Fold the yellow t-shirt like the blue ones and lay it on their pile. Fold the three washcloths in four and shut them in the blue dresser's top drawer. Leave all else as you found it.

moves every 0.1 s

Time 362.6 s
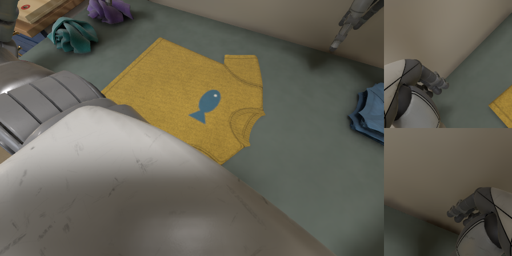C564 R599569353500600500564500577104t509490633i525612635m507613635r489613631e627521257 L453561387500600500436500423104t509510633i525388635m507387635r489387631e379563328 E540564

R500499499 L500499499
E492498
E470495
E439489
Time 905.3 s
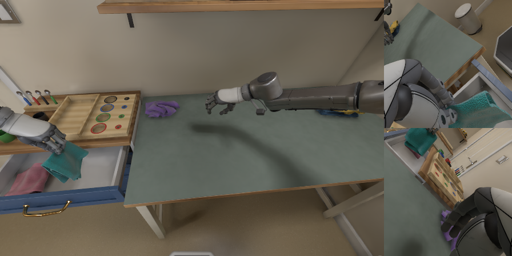C546 R527616386475591532404472502039t514523634i525578636m507579635r489579631e620547311 L377615332494599510400494498000t519449631i524435636m507439635r489444631e349527252 E500546

R491502515503496501500 L458512496t503472484
R492502514502497501500 L458513497500500502500t503472484
R492503512502497500500 L459515497500500503500t503472484e500506509
R493503511502496500500 L460517497t503472484
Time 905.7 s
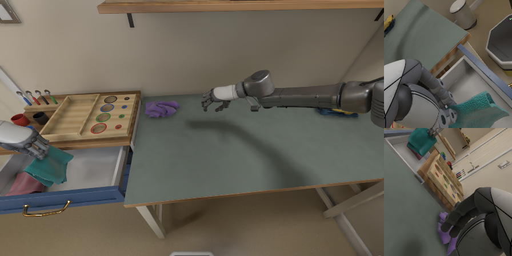C546 R523617392472590533404472496039t514523634i525578636m507579635r489579631e614551316 L359621332491599510400492498000t519449631i524435636m507439635r489444631e349529253 E500546

R494503510502496501500 L462518497500500503500t503472484
R494502508502497501500 L465522496500500503500t503472484
R494502507501497500500 L468526496500499503500t503472484
R496501504501498499500 L476524496500499503500t503472484
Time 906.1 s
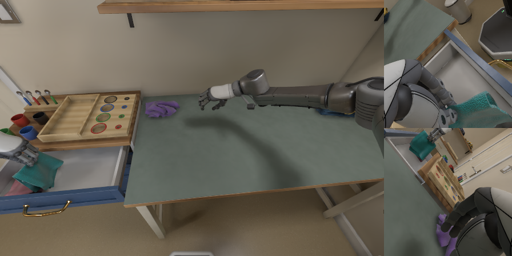C546 R520618396470590533405472491039t514523634i525578636m507579635r489579631e609554319 L344632330489599509401489497000t519449631i524435636m507439635r489444631e349534257 E500546

L488512498t503472484
R501499499 Lt503472484
L502497499t503472484
Lt503472484
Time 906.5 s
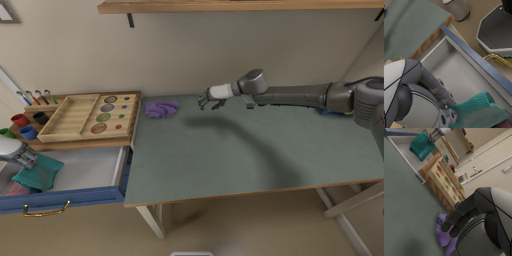C546 R520618396471590533404472491039t514523634i525578636m507579635r489579631e608554319 L342634330487599510401488497000t519449631i524435636m507439635r489444631e349536258 E500546

L501499499t503472484
Lt503472484
L502499499t503472484
L503498499t503472484
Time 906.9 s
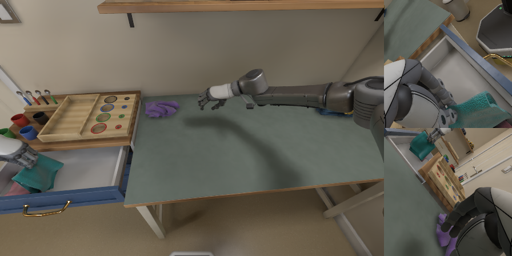C546 R520618396471590533404472491039t514523634i525578636m507579635r489579631e608554319 L343634330487599510401488497000t519449631i524435636m507439635r489444631e349536258 E500546

Lt503472484
Lt503472484
L501499499t503472484
Lt503472484
Lt503472484
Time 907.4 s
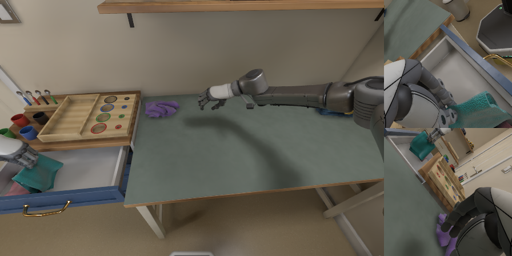C546 R520618396471590533404472491039t514523634i525578636m507579635r489579631e608554319 L343634330487599510401488497000t519450631i524435636m507439635r489444631e349536258 E500546

Lt503472484
Lt503472484
Lt503472484
Lt503472484
Lt503472484
Lt503472484
Lt503472484
Lt503472484
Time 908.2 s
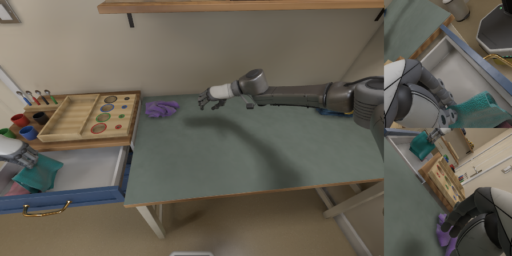C546 R520618396471590533404472491039t514523634i525578636m507579635r489579631e608554319 L343634330487599510401488497000t519450631i524435636m507439635r489444631e349536258 E500546

L502501499500500501500t503472484
L503507499t503472484
L505511500500500502500t503472484
L506511501501500503500t503472484
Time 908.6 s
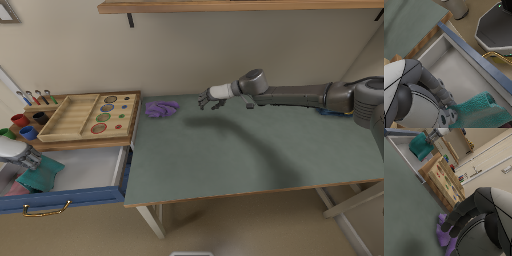C546 R520618396471590533404472491039t514523634i525578636m507579635r489579631e608554319 L344637331485598509401486497000t519450631i524435636m507439635r489444631e349537259 E500546

L508509501501500503500t503472484
L511507500500500503500t503472484
L514506500500500503500t503472484
L516505501500500503500t503472484
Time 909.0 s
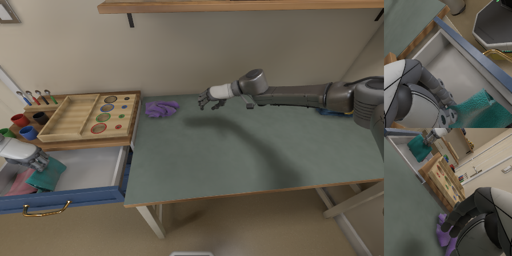C546 R520618396471590533404472491039t514523634i525578636m507579635r489579631e608554319 L348641331481598510402481497000t519450631i524435636m507439635r489444631e349538259 E500546

L515506501500499503500t503472484
L514507502500499503500t503472484e502500507
L513507502500500503500t503472484
L512507501500500504500t503472484
